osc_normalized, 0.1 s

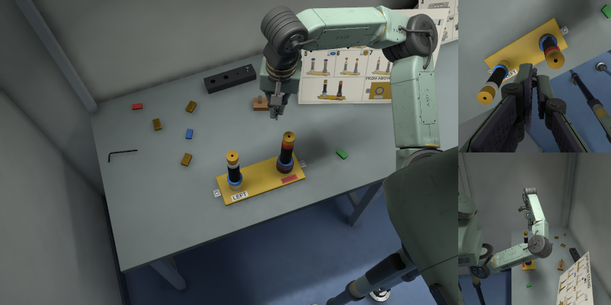R 519 231 1120, 0 0 -100, -50 -86 0, 4. Base. Camera 34 474 1893, 47 -11 -88, -33 -94 -6

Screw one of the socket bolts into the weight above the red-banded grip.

[0.000, 0.000, 0.000, 0.000, 0.000, 0.000, 0.99, -0.002, -0.018, 0.001]
